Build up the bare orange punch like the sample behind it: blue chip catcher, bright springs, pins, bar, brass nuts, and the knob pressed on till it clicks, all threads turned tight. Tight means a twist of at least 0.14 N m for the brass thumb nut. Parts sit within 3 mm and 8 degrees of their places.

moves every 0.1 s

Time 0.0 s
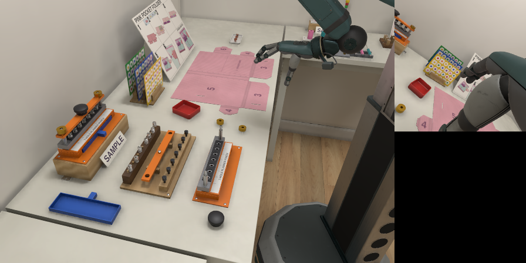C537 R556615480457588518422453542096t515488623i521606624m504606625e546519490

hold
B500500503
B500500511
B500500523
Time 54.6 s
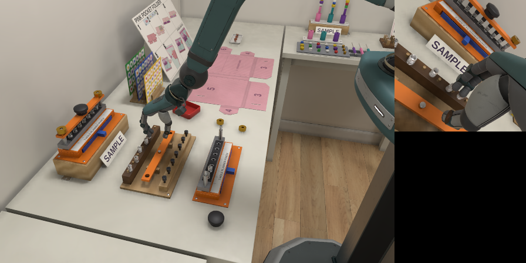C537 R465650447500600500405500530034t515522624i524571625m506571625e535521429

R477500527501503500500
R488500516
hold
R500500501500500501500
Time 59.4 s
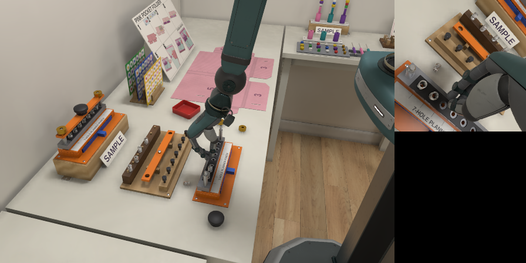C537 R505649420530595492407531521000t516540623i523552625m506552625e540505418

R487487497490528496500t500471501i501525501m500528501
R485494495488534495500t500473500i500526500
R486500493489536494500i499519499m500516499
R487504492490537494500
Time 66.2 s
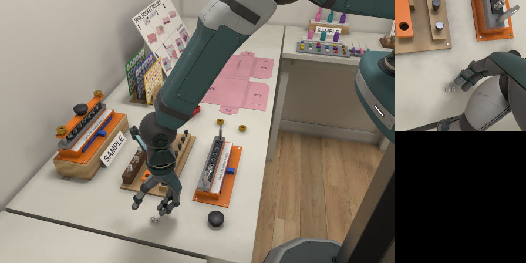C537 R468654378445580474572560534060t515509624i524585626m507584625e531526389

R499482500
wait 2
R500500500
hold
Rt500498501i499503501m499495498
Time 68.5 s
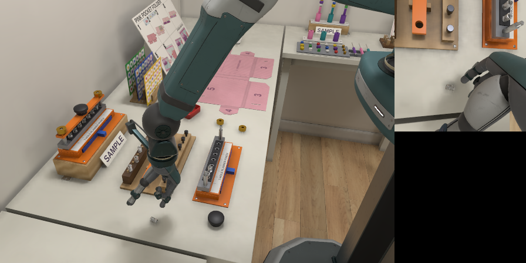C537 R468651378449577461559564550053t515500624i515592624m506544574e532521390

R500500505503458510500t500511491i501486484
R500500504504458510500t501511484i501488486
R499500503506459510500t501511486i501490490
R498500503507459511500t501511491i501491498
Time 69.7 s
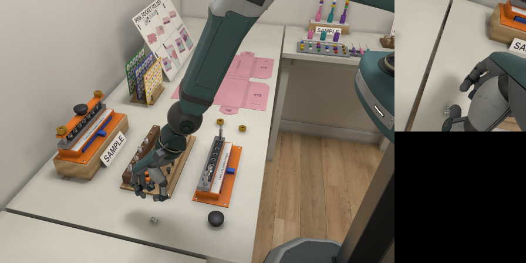C537 R468652380508591460414526544015t517525606i517567608m506544574e532520396

R499504497519463512500t500502500i500499500m500499500
R499505497520464512500t500504499i501496499m500500499
R500506497521465513500t500501500i500502500m500500501
R500507498522466514500
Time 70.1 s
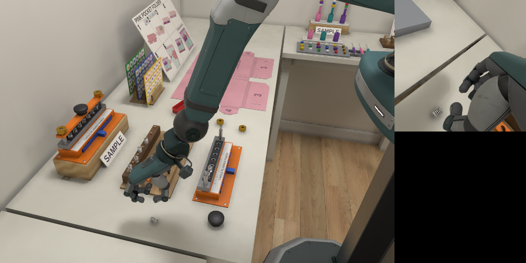C537 R468654380503600492400503498010t517529606i518564607m506544573e532522394

R501508497523466514500t500499501
R502509497524467514500
R502511498525468515500
R503514498526469516500
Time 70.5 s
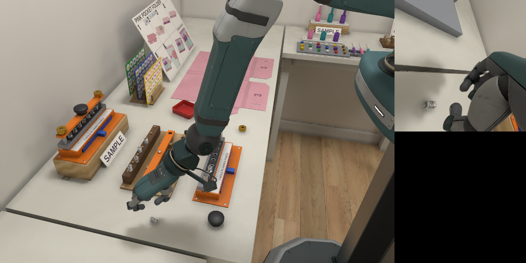C537 R467658380479595523414492450012t517528607i518567607m506544574e531526391

R503516498526472516500
R503516498522477514500
R503513499517483511500
R502508500511490506500
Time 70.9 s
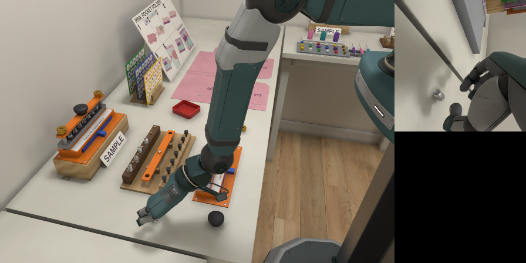C537 R467663380450578539437498423013t517528607i518567607m506544574e529535388

R501504500505495503500
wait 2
R500500500500500500500
hold
R500501500
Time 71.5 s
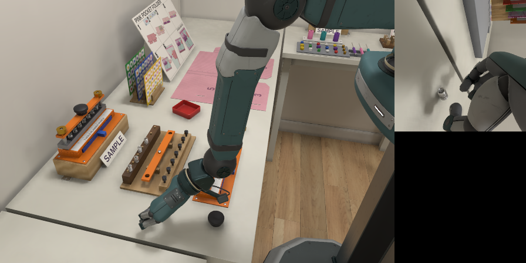C537 R467664380446574540440500420013t517528607i518567607m506544574e529537388

R500508500
R500514500
R500515500
R500512500
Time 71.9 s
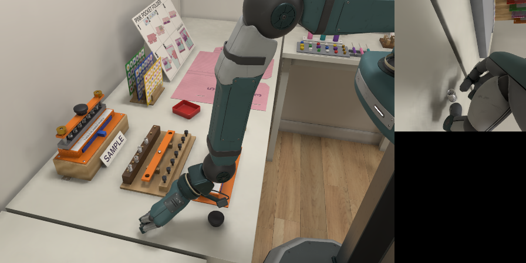C537 R467669380446574540440500420013t517528607i518567607m506544574e528541388

R500507500
hold
hold
hold
Rt500505500i500495501
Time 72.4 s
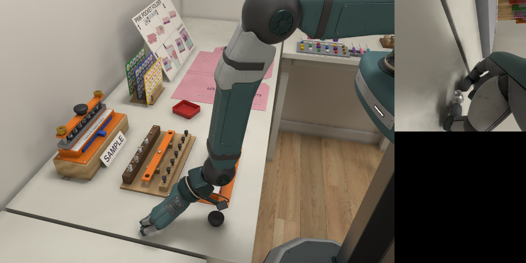C537 R467671380446574540440500420012t517528607i518567607m506544574e528543388

hold
Ri500495500
Ri501494500
Ri501494500
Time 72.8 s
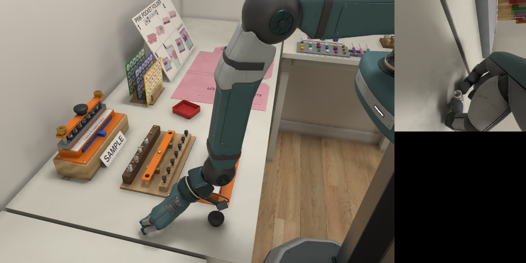C537 R467671380446574540440500420004t517533607i518560608m506544574e528543388

Rt501497500i501495500
Rt500496500i500494500
Rt500500499i500498499
R500502500t500505498i500497498m500500498
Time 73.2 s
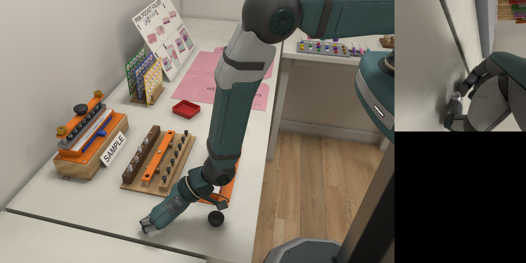C537 R467671380446574540440500420004t517530606i519556608m506544574e528543388

Rm500500497
Rm500500497
R500502500m500500497
R500502500t500502499m500500497
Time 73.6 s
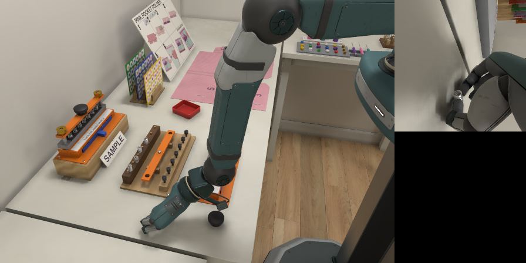C537 R467671380446574540440500420002t518534606i519556608m507544570e528543388

Rm500500497
R500501500i501496498m500500497
hold
Rm500500497
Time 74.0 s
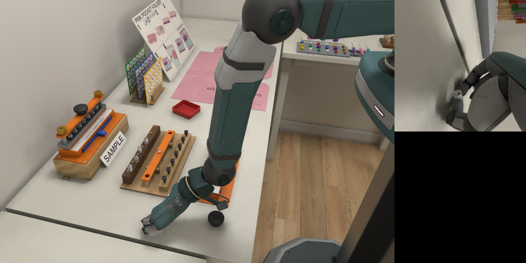C537 R467671380446574540440500420001t518534606i519557608m507544567e528543388

hold
hold
R500490500
R498480501498502500500
R491472502490509499500i500497498m500501499
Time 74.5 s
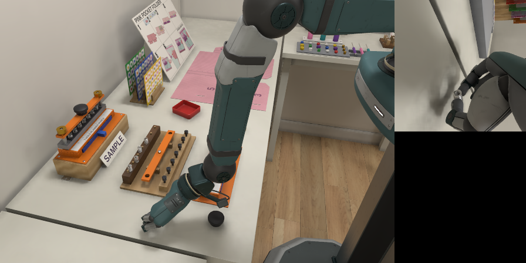C537 R467667380447575540439499421001t518534606i519557608m507544565e528539388

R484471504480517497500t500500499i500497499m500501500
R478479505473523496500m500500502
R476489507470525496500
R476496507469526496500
